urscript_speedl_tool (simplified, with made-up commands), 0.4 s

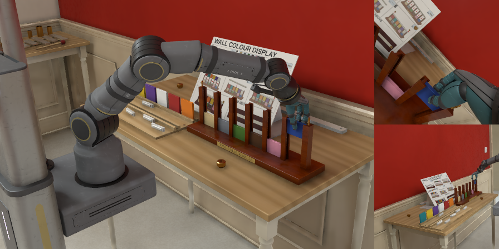R 284 532 1154, 3 100 5, 77 -6 63, 4, tips 12 32 105, 18 49 106, 4 49 106. Base. Camera 1461, -2 41 91, 100 5 0

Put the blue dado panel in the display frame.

speedl(in_tool([-0.004, -0.007, 0.154, 0.00, 0.00, 0.00]), a=5)
rq_move(255)
set_thumb([0.000, 0.000, 0.000])
set_index([0.000, 0.000, 0.000])
set_middle([0.000, 0.000, 0.000])
set_base([0.000, 0.000, 0.000])
